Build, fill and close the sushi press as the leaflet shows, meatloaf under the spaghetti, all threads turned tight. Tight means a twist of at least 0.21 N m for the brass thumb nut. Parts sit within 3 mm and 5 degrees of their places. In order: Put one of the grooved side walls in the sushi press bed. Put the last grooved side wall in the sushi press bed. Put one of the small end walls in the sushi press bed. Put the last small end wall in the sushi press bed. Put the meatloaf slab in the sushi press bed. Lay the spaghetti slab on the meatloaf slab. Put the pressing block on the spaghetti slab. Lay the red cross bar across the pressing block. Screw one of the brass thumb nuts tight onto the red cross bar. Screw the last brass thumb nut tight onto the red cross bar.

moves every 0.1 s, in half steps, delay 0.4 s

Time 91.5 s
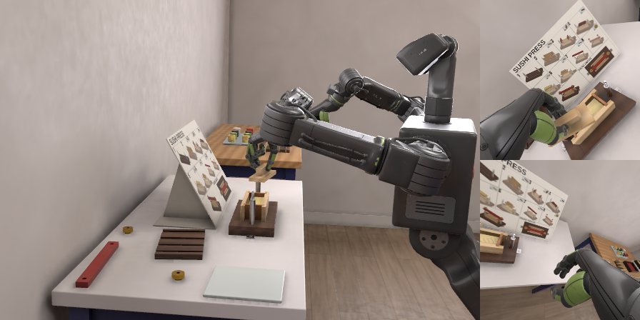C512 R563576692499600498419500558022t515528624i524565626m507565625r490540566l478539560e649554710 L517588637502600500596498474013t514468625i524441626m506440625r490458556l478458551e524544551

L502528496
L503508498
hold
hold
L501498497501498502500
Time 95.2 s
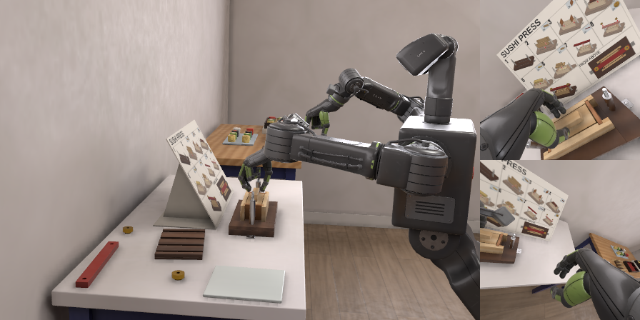C512 R563576692499600498419501558022t515528624i524565626m507565625r490540566l478539560e649554710 L513605645497600502600503492028t514475624i524432625m506432625r490459558l478459552e527556565

L501490497r500500502l500500501
Ll500500501
hold
hold
Ll501501501
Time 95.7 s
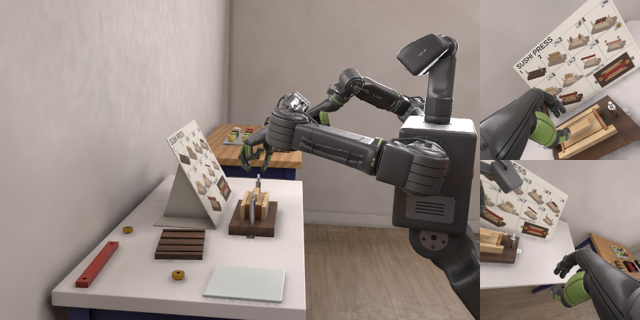C512 R563576692499600498419500558022t515528624i524565626m507565625r490540566l478539560e649554710 L513591645497600502600503492029t515475625i524432626m506431626r490460565l478460558e528549565

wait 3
B503499495
B510494482
B520488464
B528483449
L497502507 B532481441
B532481442
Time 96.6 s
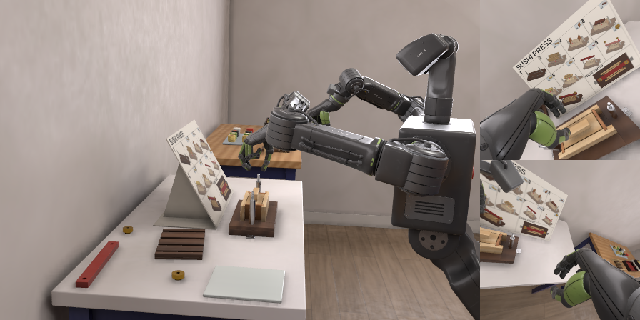C512 R564575693499600498419500559022t515528624i524565626m507565625r490540566l478539560e649554710 L513590647497600502600503491029t515475625i524432626m506431626r490460566l479461559e528549566

B528483448
B520488462
B510494481
hold
hold
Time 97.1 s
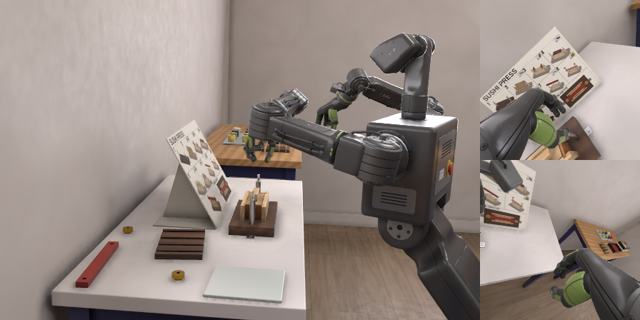C512 R577576720499600497432501574022t515528624i524565626m507565625r490540566l478539560e664554717 L518591684498600502596503471029t515475625i524432626m506431626r490460566l479461559e518549598

hold
hold
hold
hold
hold
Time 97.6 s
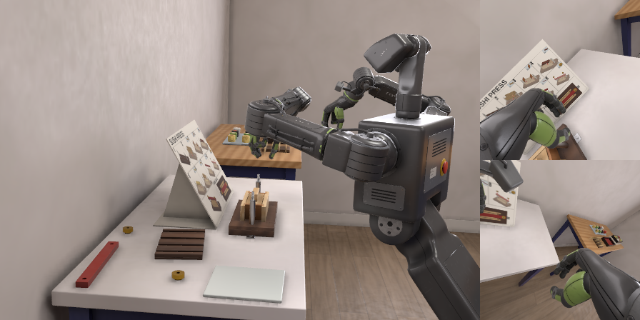C512 R582575723498600498436500577022t515528624i524565626m507565625r490540566l478539560e669554719 L521590691498600503594503467029t515475625i524432626m506431626r490460566l479461559e515549610

L500496493
hold
Lt500501500i500499500m500499500
L492492481t500511500i500489500m500489500
L482484456
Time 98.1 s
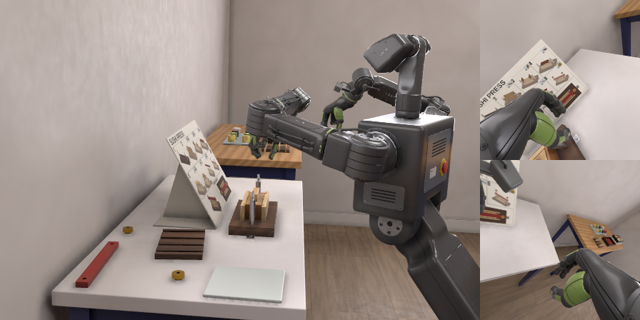C512 R582576725498600498436501577022t515528624i524565626m507565625r490540566l478539560e669554719 L521591692498600503594503466029t515475625i524432626m506431626r490460566l479461559e516549610

L468490425500498500500
L455506395
L447520381499496498500e443514399
L447524381499494498500e451510390
L449524382499492498500
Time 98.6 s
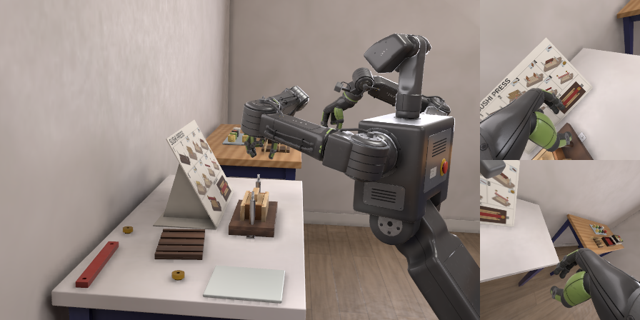C512 R582576725498600498436501577022t515528624i524565626m507565625r490540566l478539560e669554719 L518589686498600503594503467048t515484625i524422626m506422626r490460566l479461559e512549606

L449522382499492498500
L446522382499492498500
L443522381497494499500e490518376
L440522384497494499500e502516375
L438522388499492498500e513514377
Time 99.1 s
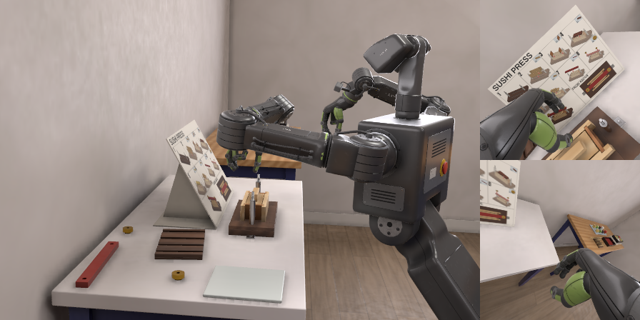C512 R582576724498600498436501577022t515528624i524565626m507565625r490540566l478539560e669554719 L503595654498600503596503472051t515486625i524421626m506420626r490460566l479461559e498552578

L431524389499492498500
L427522393499492498500
L422522393500492500500
L421520399498494501500
L415522401498494501500
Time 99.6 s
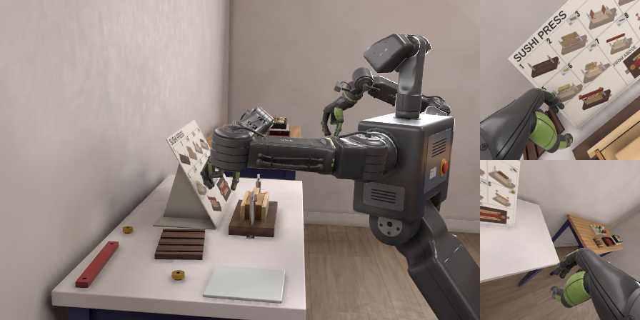C512 R582576724498600498436500577022t515528624i524565626m507565625r490540566l478539560e670554719 L486601624499600502598501478051t515486625i524421626m506420626r490460566l479461559e496558544

L410522404500492500500
L411522408500492500500e528504456
L407520411500492500500e521502466
L406520412500492500500e512504479
L406522412500492500500e506506491
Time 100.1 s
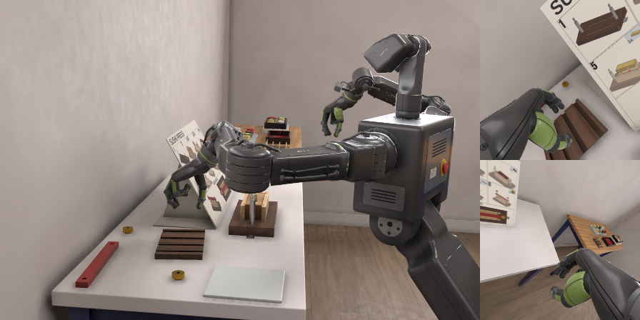C512 R582576724498600498436500577022t515528624i524565626m507565625r490540566l478539560e670554719 L463608596500600501599500485051t515486625i524421626m506420626r490460566l479461559e505563518

L406520412498494501500e498504501
L407520414498494501500e493502507
L414520421
L423518429500498500500
L447526451
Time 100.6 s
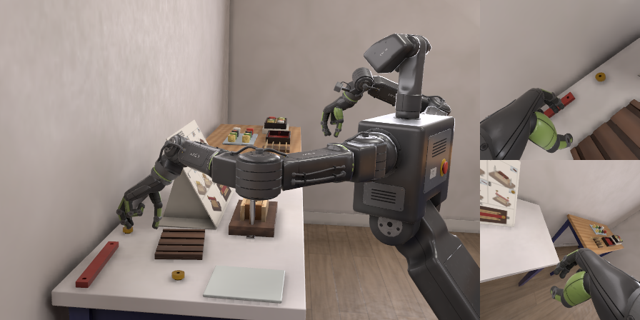C512 R582576724498600498436500577022t515528624i524565626m507565625r490540566l478539560e670554719 L437614573501600501600499492051t515486625i524421626m506420626r490460566l479461559e510564510

L475538478499498503500
L495530496
hold
hold
hold
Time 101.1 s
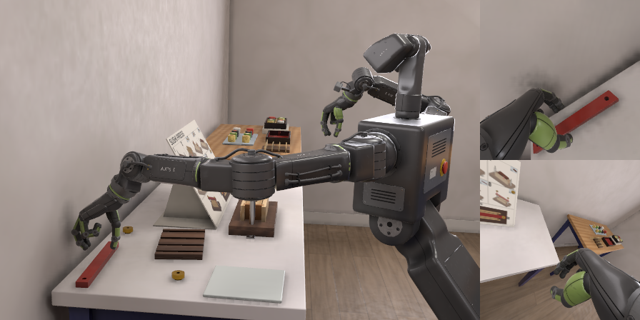C512 R582576724498600498436500577022t515528624i524565626m507565625r490540566l478539560e669554719 L417622554502600500600498494051t515486625i524421626m506420626r490460566l479461559e507566514

hold
L501498502
L501500502t500494500i499506500m500505500
L504510502
L507518503t500494500i500506500m500506500
L506522501t500495500i500507500m500506500
L503520501t500496500i500507500m500506500
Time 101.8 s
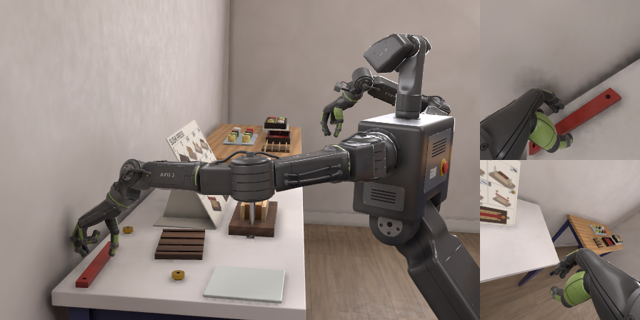C512 R582576724498600498436500577022t515528624i524565626m507565625r490540566l478539560e669554719 L416625555501600500600499495051t515486625i524421626m506420626r490460566l479461559e507567515

L501512502t500495500i500507500m500506500
Lt500495500i500507500m500506500
Lt500495500i500507500m500506500
Lt500500499i500503499m500506499
L503498498t500496499i500504499m500501499
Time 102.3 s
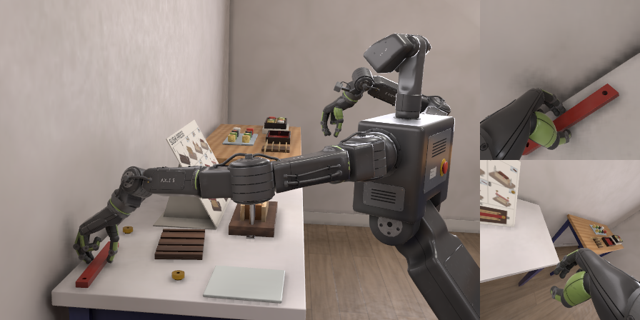C512 R582576724498600498436500577022t515528624i524565626m507565625r490540566l478539560e669554719 L417630555501600500600499495033t515478625i524431626m506429626r490460566l479461559e507569515

Lt500490498i499506498m500502499r500500499l500500499
Lt501483496i499508498m500504498r500500497l500500497
Lt501482495i498509497m500506497l501500497
Lt502483496r500500497
Lt502484496i498510497m499507497r500500497l501499498
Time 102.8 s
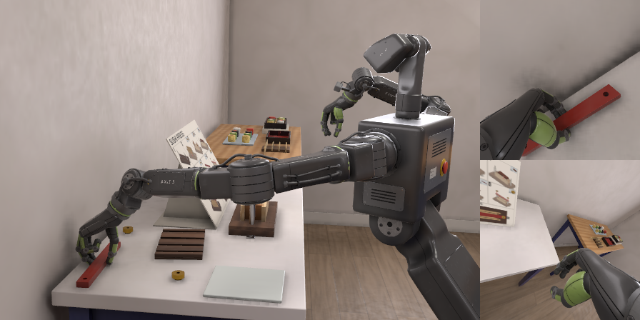C512 R582576724498600498436500577022t515528624i524565626m507565625r490540566l478539560e669554719 L417630555501600500600499495026t515477625i524437626m506436625r490460566l479461559e507569516

L504496502i499510497m499507498r500500497l500500498
hold
Lr500500497l500500498
hold
hold
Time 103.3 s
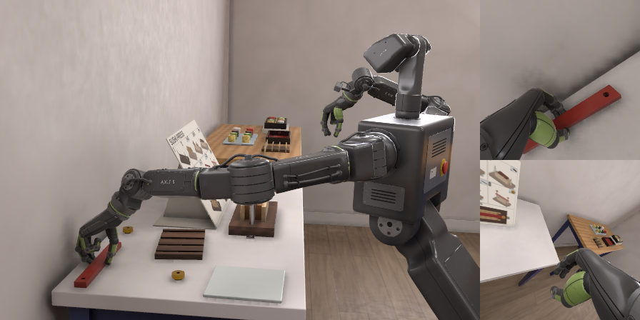C512 R582576724498600498436500577022t515528624i524565626m507565625r490540566l478539560e669554719 L417630555501600500600499495023t514474624i524437626m506436625r490460562l479461556e507569516

L511472505t503484496r500499498l500499498
L525448512502502499500
L560446531
L594454549r499499499l500499499
L613458558
